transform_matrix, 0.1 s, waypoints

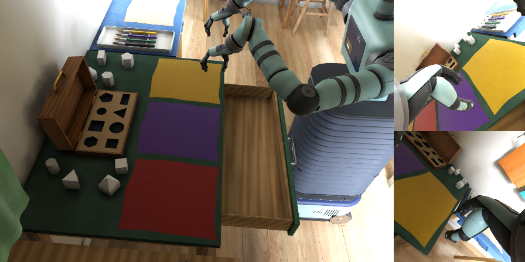R 610 -126 976, 0 0 -100, 100 -3 0, 50, tips 13 9 105, 18 71 106, 4 71 105. L 617 88 974, 0 -1 -100, -100 4 0, 50, tips 13 -8 105, 18 -71 105, 3 -71 106. Base. Camera 680 1032 1728, -1 -65 -76, -100 -4 5
right matrix: 0.032 0.999 0.003 0.610 0.999 -0.032 0.004 -0.126 0.004 0.003 -1.000 0.976; gripper: 0.050; thumb: 0.013 0.009 0.105; index: 0.018 0.071 0.106; middle: 0.004 0.071 0.105
left matrix: -0.038 -0.999 0.002 0.617 -0.999 0.038 -0.006 0.088 0.006 -0.003 -1.000 0.974; gripper: 0.050; thumb: 0.013 -0.008 0.105; index: 0.018 -0.071 0.105; middle: 0.003 -0.071 0.106
base: 0.000 0.000 0.000

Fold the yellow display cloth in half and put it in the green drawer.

right matrix: 0.032 0.999 0.003 0.634 0.999 -0.032 0.004 -0.128 0.004 0.003 -1.000 0.960; thumb: 0.013 0.008 0.105; middle: 0.003 0.071 0.105
left matrix: -0.041 -0.999 0.017 0.641 -0.999 0.041 -0.004 0.080 0.003 -0.017 -1.000 0.959
base: 0.000 -0.001 0.000
